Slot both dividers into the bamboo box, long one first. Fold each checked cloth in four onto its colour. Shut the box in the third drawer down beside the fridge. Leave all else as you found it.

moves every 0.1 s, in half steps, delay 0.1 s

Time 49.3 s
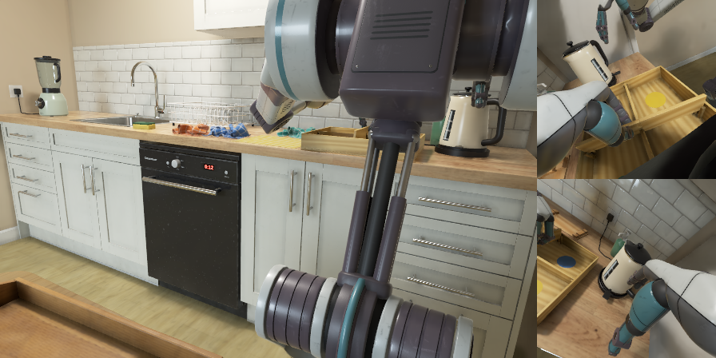C515 R665506524500600501548499588119t521486652i530630654m506630655e713519429 L600535587493598483410502544002t522455653i527434654m506431654e505520544

L500512500e493500499
L500510500
L500512500
L500516500
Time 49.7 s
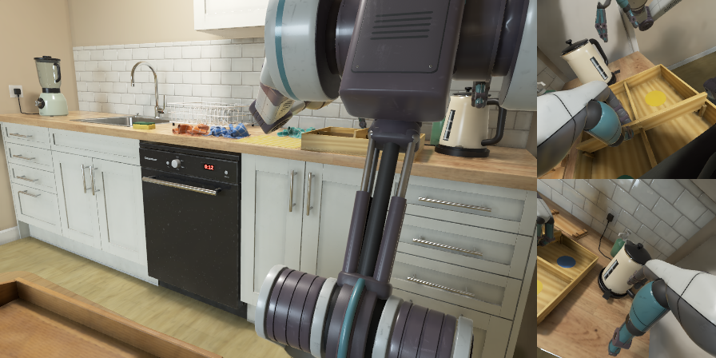C515 R665506524500600501548499588119t521486652i530630654m506630655e713519429 L600537587493598483410502544002t522455653i527434654m506431654e505520544

L500516500t499474489
L499518498
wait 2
L500516500
L500514500
L500510500
L500506500
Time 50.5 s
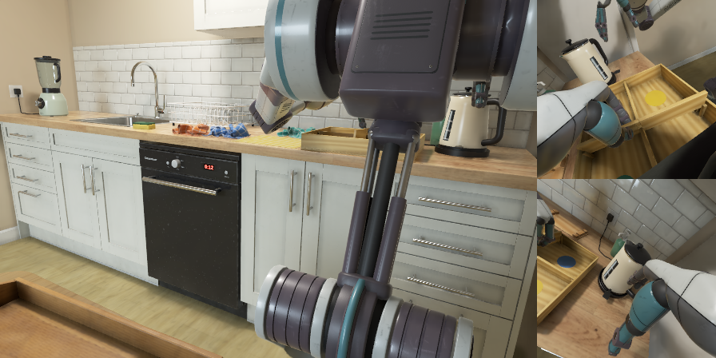C515 R665506524500600501548499588119t521486652i530630654m506630655e713519429 L601537587493598483410502544002t521455653i527434654m506432654e505521544

L500502500
L499498498
L499498498502502499500
L499498498504502498500
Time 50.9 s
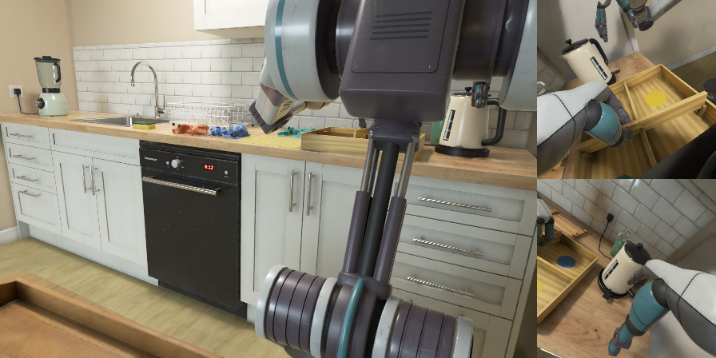C515 R665506524500600501548499588119t521486652i530630654m506630655e713519429 L601537587493598483411502545002t521456653i527434654m506432654e505520544

L499498498505500497500
L499498498505500497500
L499500498504500498500
L500500500504500498500
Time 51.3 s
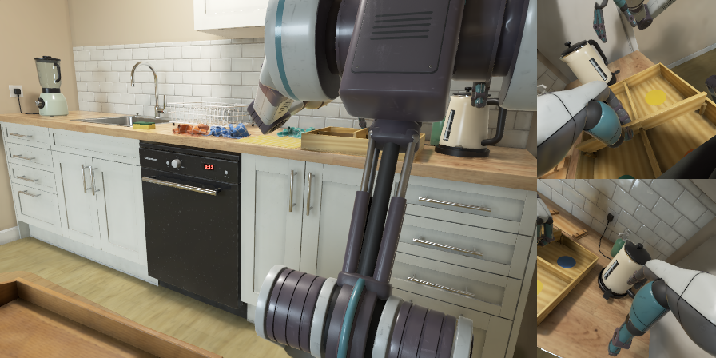C515 R665506524500600501548499588119t521486652i530630654m506630655e713519429 L600537587495599486411502545002t521456653i527434654m506432654e503521543

L500500500t499474490i502521491m500505498
hold
hold
Li504522490
hold
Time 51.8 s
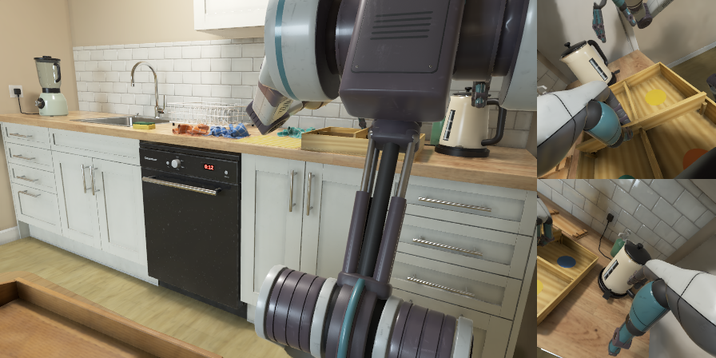C515 R665506524500600501548499588119t521486652i530630654m506630655e713519429 L600537587496599488411502545003t520455653i525434654m506431654e502521543

hold
Li501521490
L500502500
L500504500i498518492m500505497
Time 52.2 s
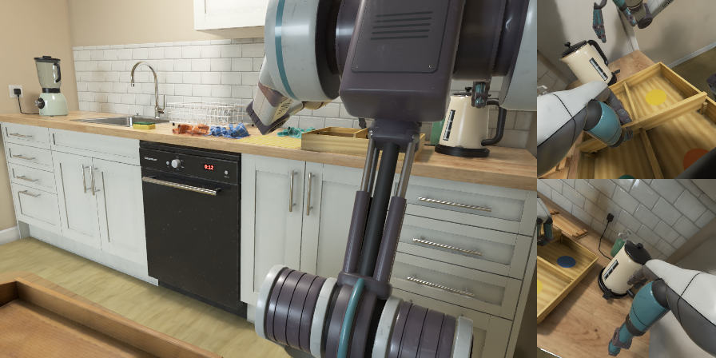C515 R665506524500600501548499588119t521486652i530630654m506630655e713519429 L600537587496599487410502545002t520456653i531434654m506432654e502521543

L499508498t501473490i494512494
L499508498502502499500i494513494
L501508502i498518492m500505498
hold
